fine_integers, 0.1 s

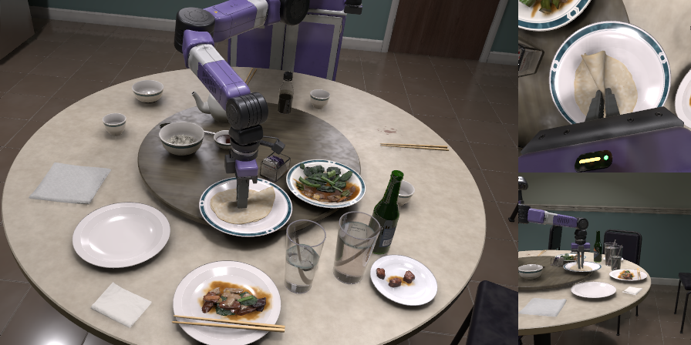R 909 -44 23, 0 0 -100, 96 29 0, 7. Camera 1874 44 822, -81 -4 -59, -10 99 6
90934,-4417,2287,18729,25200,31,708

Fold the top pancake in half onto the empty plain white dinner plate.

90989,-4451,2307,18723,25205,38,495
